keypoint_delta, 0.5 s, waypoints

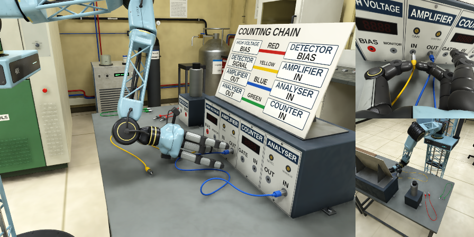R 104 365 767, 95 26 20, 24 -12 -96, 6, tips 0 -17 158, 30 95 176, 0 12 160, -30 95 177. Camera 418, 0 33 94, 100 0 0

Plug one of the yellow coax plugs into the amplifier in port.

R507486507494530484490531495t500508495i500502500m500489494r500501499
